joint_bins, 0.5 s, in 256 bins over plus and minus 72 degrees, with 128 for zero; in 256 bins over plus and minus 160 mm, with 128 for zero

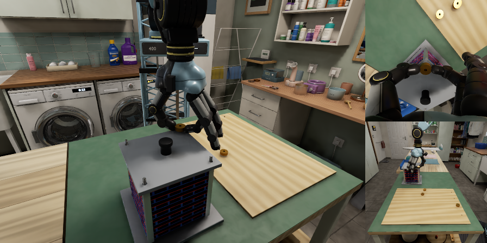R joints 9 47 17 94 -19 42 -48, 778 46 175, 0 1 -100, 41 91 0, 23, tips 0 -25 157, 30 94 176, 0 21 160, -30 97 176. Torso joints 702. Base. Camera 1213 17 413, -89 7 -44, 7 100 1

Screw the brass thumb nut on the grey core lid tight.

140 132 146 128 109 132 67 52 128 123 128 128 128 128 128 134 128 128 128 128 128 128 128 128
